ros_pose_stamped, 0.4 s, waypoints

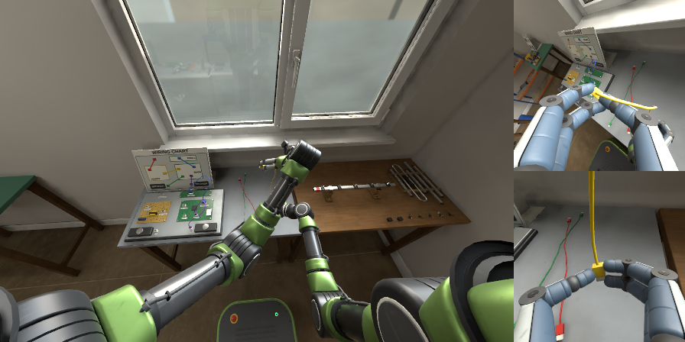R 620 -125 860, 79 21 -57, 26 -97 0, 10, tips 0 -14 129, 12 13 130, -12 13 130. L 607 -77 1139, 43 69 -59, 39 -73 -57, 0, tips 0 7 143, 12 -15 148, -12 4 141. Base. Camera 113 -8 1668, 67 -5 -74, -7 -100 0
right_pose: {position: {x: 0.6201, y: -0.1251, z: 0.8601}, orientation: {x: -0.879, y: -0.114, z: -0.459, w: 0.060}}
right_gripper: {position: 0.0096}
right_thumb: {thumb_x: 0.0000, thumb_y: -0.0138, thumb_z: 0.1292}
right_index: {index_x: 0.0115, index_y: 0.0129, index_z: 0.1301}
right_middle: {middle_x: -0.0115, middle_y: 0.0128, middle_z: 0.1303}
left_pose: {position: {x: 0.6068, y: -0.0772, z: 1.1393}, orientation: {x: -0.884, y: -0.107, z: -0.284, w: 0.355}}
left_gripper: {position: 0.0000}
left_thumb: {thumb_x: 0.0000, thumb_y: 0.0072, thumb_z: 0.1426}
left_index: {index_x: 0.0115, index_y: -0.0150, index_z: 0.1479}
left_middle: {middle_x: -0.0115, middle_y: 0.0039, middle_z: 0.1409}
base: {forward: 0.0000, left: 0.0000, turn_left: 0.000}

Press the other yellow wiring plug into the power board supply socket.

right_pose: {position: {x: 0.6201, y: -0.1251, z: 0.8601}, orientation: {x: -0.878, y: -0.115, z: -0.460, w: 0.059}}
right_gripper: {position: 0.1157}
right_thumb: {thumb_x: 0.0000, thumb_y: -0.0715, thumb_z: 0.1467}
right_index: {index_x: 0.0115, index_y: 0.0666, index_z: 0.1483}
right_middle: {middle_x: -0.0115, middle_y: 0.0669, middle_z: 0.1484}
left_pose: {position: {x: 0.6066, y: -0.0776, z: 1.1390}, orientation: {x: -0.883, y: -0.107, z: -0.287, w: 0.354}}
left_thumb: {thumb_x: 0.0000, thumb_y: -0.0184, thumb_z: 0.1265}
left_index: {index_x: 0.0115, index_y: 0.0152, index_z: 0.1325}
left_middle: {middle_x: -0.0115, middle_y: 0.0144, middle_z: 0.1340}
base: {forward: 0.0000, left: 0.0004, turn_left: 0.000}
